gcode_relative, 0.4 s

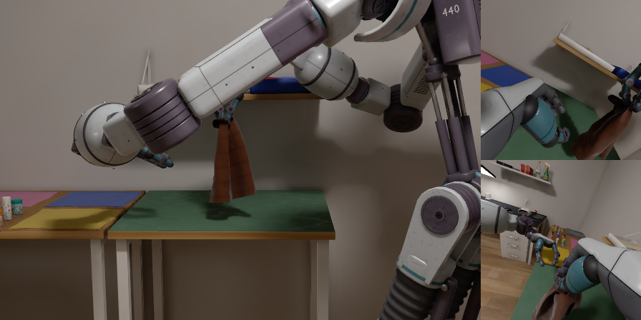R 581 67 1056, -2 30 -95, 86 50 14, 0, tips 21 49 154, 30 61 154, 6 66 155. L 678 201 936, -40 -79 -47, -88 47 -4, 34, tips 21 -31 153, 30 -85 155, 6 -85 154. Base. Camera -784 1398 1202, 69 -71 -14, -72 -70 -1

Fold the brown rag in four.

T1 G91 G1 X-1.2 Y4.8 Z4.8 A-0.7 B-1.7 C8.6 S0.0
T2 G91 G1 X0.0 Y0.0 Z0.0 A0.0 B0.0 C0.0 S33.6
